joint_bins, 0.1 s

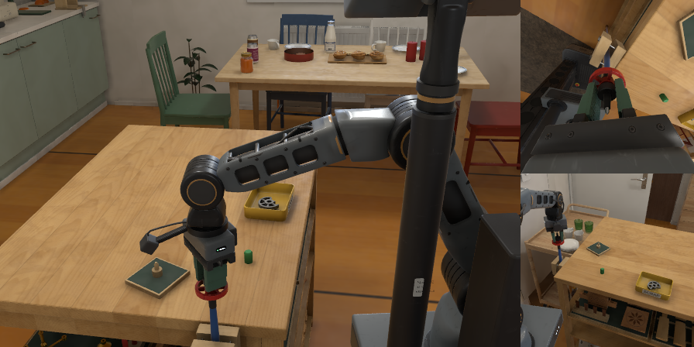R joints -87 20 89 0 70 148, 87 472 996, 0 1 -100, 87 49 0, 26. Torso joints 410. Base. Camera -687 399 1579, 90 -2 -44, -4 -100 -2

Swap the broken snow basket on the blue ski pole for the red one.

128 128 128 128 128 140 112 128 128 128 128
